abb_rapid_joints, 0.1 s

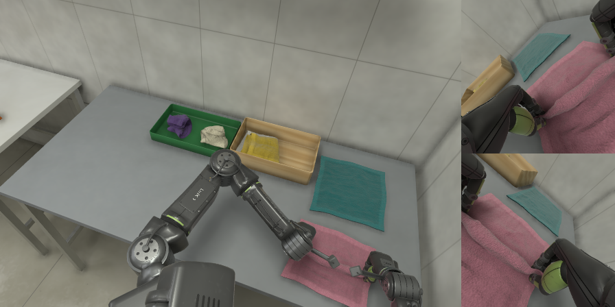R joints 83 23 -84 73 78 -53 8, 612 -32 22, 1 2 -100, 73 68 2, 1, tips 16 30 124, 21 47 125, 4 45 124, -13 47 121, -28 49 109. L joints 95 32 -102 113 56 -95 113, 486 136 22, 0 1 -100, -85 -52 -1, 1, tips 15 -36 125, 21 -52 126, 5 -51 126, -13 -47 122, -28 -49 109. Torso joints 291. Base. Camera 41 -132 972, 34 58 -74, 88 -48 3
T_ROB_R: MoveAbsJ [82.6,23.4,-83.7,73.3,77.9,-53.2,8.2], vmax, fine, tool0;
T_ROB_R: g_MoveTo 0.9;
T_ROB_R: Set_thumb [15.8,30.3,124.0];
T_ROB_R: Set_index [20.9,46.9,124.5];
T_ROB_R: Set_middle [4.3,45.5,124.3];
T_ROB_R: Set_ring [-12.6,47.0,121.4];
T_ROB_R: Set_little [-27.6,48.7,109.2];
T_ROB_L: MoveAbsJ [95.1,32.2,-102.3,113.1,55.6,-94.8,113.2], vmax, fine, tool0;
T_ROB_L: g_MoveTo 0.7;
T_ROB_L: Set_thumb [15.3,-35.6,125.2];
T_ROB_L: Set_index [21.2,-51.5,126.0];
T_ROB_L: Set_middle [4.8,-51.0,125.6];
T_ROB_L: Set_ring [-12.9,-47.3,121.7];
T_ROB_L: Set_little [-27.9,-48.5,109.2];
Set_torso [291.4];
Set_base [0.0,0.0,0.0];

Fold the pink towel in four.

T_ROB_R: MoveAbsJ [84.4,23.6,-82.6,73.9,78.8,-55.4,8.4], vmax, fine, tool0;
T_ROB_R: g_MoveTo 0.0;
T_ROB_R: Set_thumb [18.5,64.6,109.0];
T_ROB_R: Set_index [18.5,28.7,115.1];
T_ROB_R: Set_middle [4.8,38.1,120.5];
T_ROB_R: Set_ring [-12.5,47.1,121.1];
T_ROB_R: Set_little [-27.5,48.7,109.2];
T_ROB_L: MoveAbsJ [96.9,32.6,-100.5,113.5,57.8,-96.5,111.9], vmax, fine, tool0;
T_ROB_L: g_MoveTo 0.0;
T_ROB_L: Set_thumb [19.9,-73.1,106.7];
T_ROB_L: Set_index [19.1,-31.1,116.5];
T_ROB_L: Set_middle [5.0,-41.1,120.3];
T_ROB_L: Set_ring [-12.8,-47.7,121.7];
Set_base [-0.1,0.0,0.0];
